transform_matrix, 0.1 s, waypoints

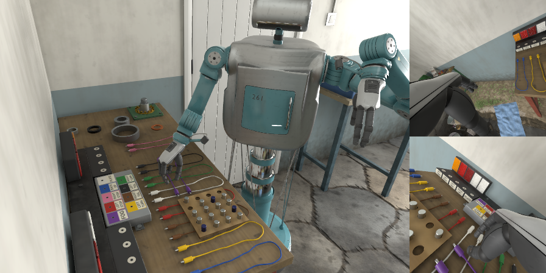R 485 -275 914, 12 11 -99, 80 -60 3, 12, tips 15 28 124, 16 67 125, 6 43 74. L 489 265 1215, 0 0 -100, -100 0 0, 96, tips 15 12 123, 21 -106 124, 4 -106 125. Base. Camera 1286 83 1578, -84 -25 -49, -30 95 3
right matrix: 0.590 0.799 0.118 0.485 0.791 -0.601 0.112 -0.275 0.160 0.027 -0.987 0.914; gripper: 0.012; thumb: 0.015 0.028 0.124; index: 0.016 0.067 0.125; middle: 0.006 0.043 0.074
left matrix: 0.000 -1.000 0.000 0.489 -1.000 0.000 0.001 0.265 -0.001 0.000 -1.000 1.215; gripper: 0.096; thumb: 0.015 0.012 0.123; index: 0.021 -0.106 0.124; middle: 0.004 -0.106 0.125
base: 0.000 0.000 0.000

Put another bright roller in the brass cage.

right matrix: 0.547 0.829 0.119 0.508 0.820 -0.559 0.123 -0.233 0.168 0.030 -0.985 0.908; gripper: 0.011; thumb: 0.015 0.029 0.124; index: 0.015 0.066 0.125; middle: 0.006 0.043 0.073
left matrix: 0.000 -1.000 0.000 0.488 -1.000 0.000 0.000 0.265 0.000 0.000 -1.000 1.216
